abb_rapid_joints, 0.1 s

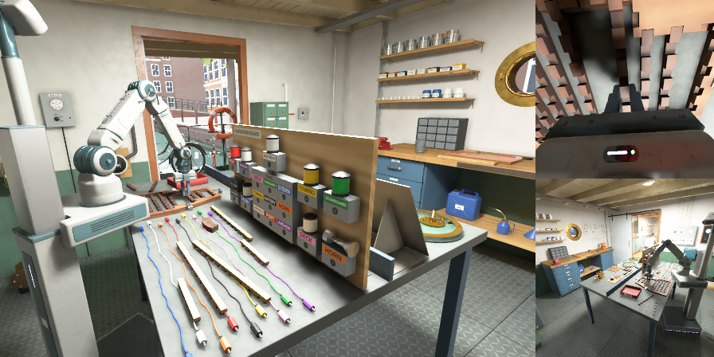R joints -12 41 -9 115 14 25 -70, 510 39 897, -1 0 -100, 89 -46 -1, 15. Torso joints 611. Base. Camera -473 -1106 1348, 82 51 -25, 53 -85 -2
MoveAbsJ [-12.1,41.1,-8.8,115.2,13.5,25.2,-69.8], vmax, fine, tool0;
g_MoveTo 15.3;
Set_torso [611.0];
Set_base [0.0,0.0,0.0];

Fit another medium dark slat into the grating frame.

MoveAbsJ [-11.8,41.9,-8.4,115.1,13.7,24.4,-69.9], vmax, fine, tool0;
g_MoveTo 0.4;
